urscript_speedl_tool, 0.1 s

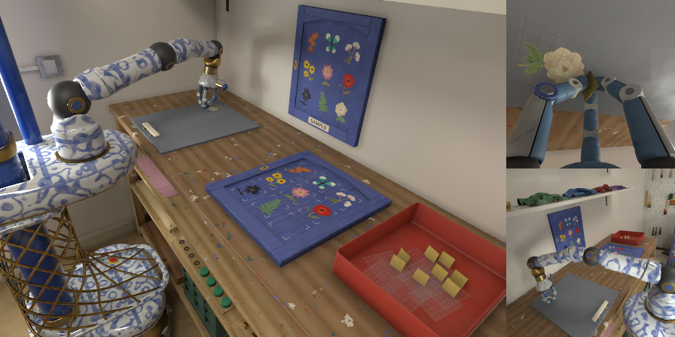R -205 563 1434, -20 98 -9, -86 -22 -46, 3, tips 0 -12 147, 8 5 147, -6 4 148. Base. Camera 593, 2 53 85, 100 -3 0

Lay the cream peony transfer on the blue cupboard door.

speedl(in_tool([-0.002, 0.026, -0.117, 0.00, 0.00, 0.00]), a=5)
rq_move(255)
set_thumb([0.000, 0.023, -0.009])
set_index([0.014, 0.013, -0.018])
set_middle([0.019, -0.007, -0.015])
set_base([0.000, 0.000, 0.00])
